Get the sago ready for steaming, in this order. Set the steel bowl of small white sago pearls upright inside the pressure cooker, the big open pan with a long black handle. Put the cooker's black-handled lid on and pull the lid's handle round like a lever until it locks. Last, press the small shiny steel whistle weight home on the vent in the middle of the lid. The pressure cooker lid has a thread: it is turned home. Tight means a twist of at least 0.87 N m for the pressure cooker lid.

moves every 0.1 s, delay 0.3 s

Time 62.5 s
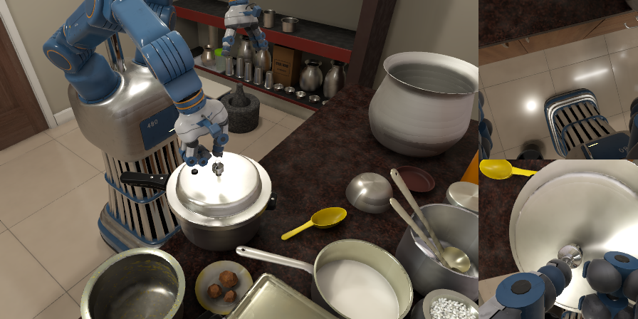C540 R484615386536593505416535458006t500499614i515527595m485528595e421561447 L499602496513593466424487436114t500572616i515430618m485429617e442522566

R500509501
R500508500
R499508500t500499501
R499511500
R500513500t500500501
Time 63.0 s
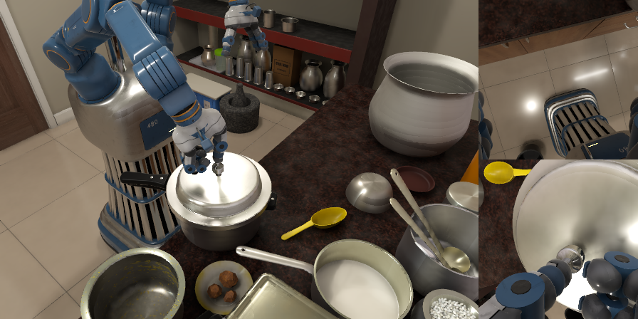C540 R484619386540591509415541467006t500499614i515527595m485528595e421562445 L499602496513593466424487436114t500572616i515430618m485429617e442522566

R500516499
R500518499t500498501
R499520499
R498521499t500497502
hold
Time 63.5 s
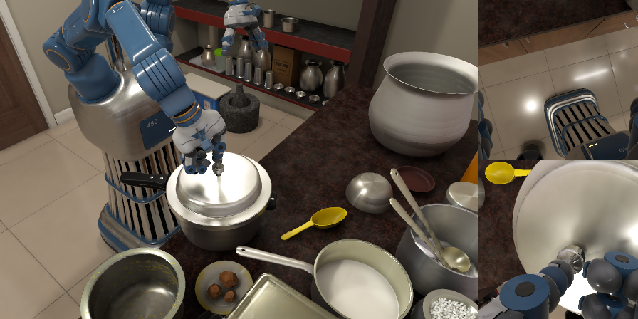C540 R485619386541591509415542467004t500501613i515527595m485528595e421562446 L498602497513593466424487436114t500572616i515430618m485429617e442522566

hold
Rt500496502
R499519499
R499508499t500496503e505505501
R498495499t500496503
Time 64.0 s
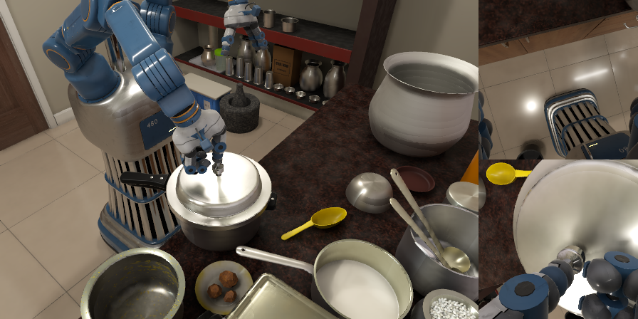C540 R485619386542590508416542466004t500501613i515527595m485528595e421562446 L498602497513593466424487436114t500572616i515430618m485429617e442522566

R496480501499499502500t500496503
R491466504496497501500t500498501
R481464508492492502500t500502499
R472470510489489503500
R468474510488488503500
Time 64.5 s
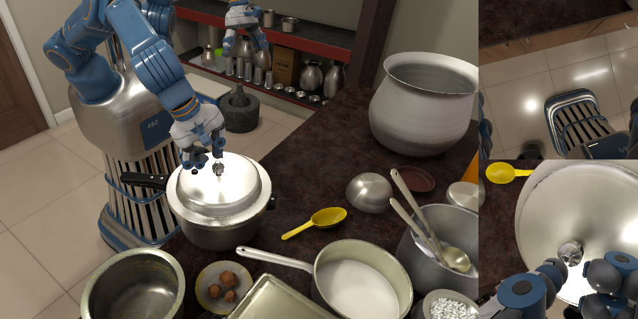C540 R483614386539592508415539465009t500496616i515528595m485528595e421561447 L499602496513593466424487436114t500572616i515430618m485429617e442522566

R467474511487488504500t500502499
R468474511487488504500
R468476511488488504500
R471479510489488504500e476476523
R475481509490490503500e478481520
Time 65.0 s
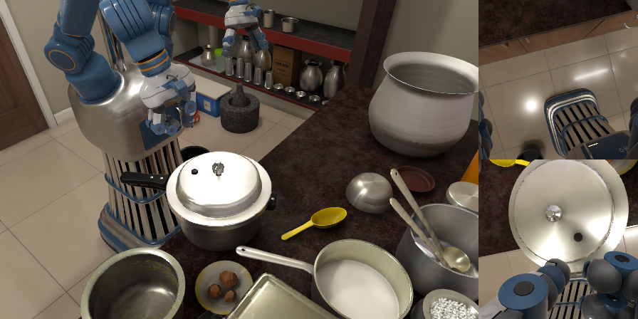C540 R467597391534594495423525441007t500499615i515528595m485528595e411541459 L499602496513593466424487436114t500572616i515430618m485429617e442522566

R482486506493493502500
R489492503496496502500
R495497501
hold
R501499501500500500500
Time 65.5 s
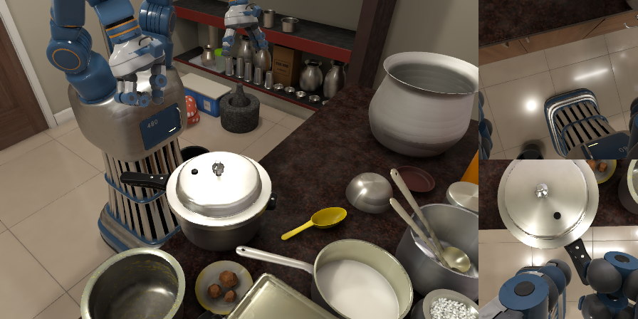C540 R454587396531594484435509425006t500499614i515528595m485528595e397529470 L499602496513593466424487436114t500572616i515430618m485429617e442522566

hold
Rt500499500
Rt500490505i500503507m500503507
Rt500467510i500515519m500514519
R499500500t500448507i500532523m500532523
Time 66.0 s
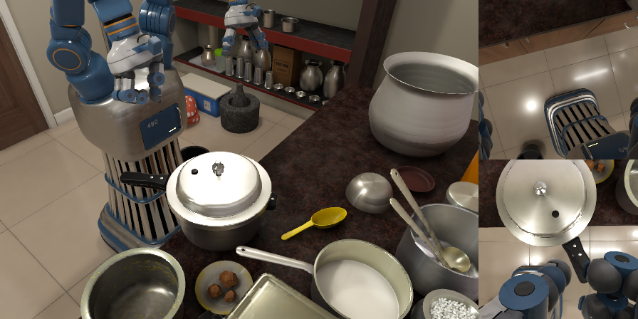C540 R453587396531594484435508425006t500499614i515528595m485528595e397528471 L499602496513593466424487436114t500572616i515430618m485429617e442522566

Rt500441498i500538515m500537515
Ri500528505m500528506
Rt500472492
Ri500508498m500508498
hold
